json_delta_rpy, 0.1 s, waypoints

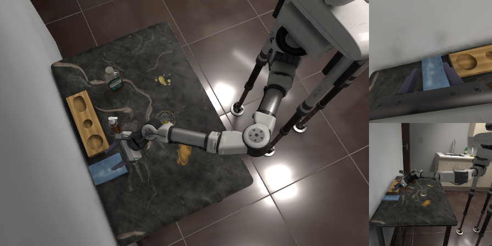R 976 -63 852, 80 -11 -59, -14 -99 0, 62. Base. Camera 926 329 2102, -20 -27 -94, -84 55 2

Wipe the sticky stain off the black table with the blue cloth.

{"arm": {"position": {"x": 20.2, "y": -1.7, "z": -44.4}}, "base": {"forward": 0.0, "left": 0.5, "turn_left": 0.0}}
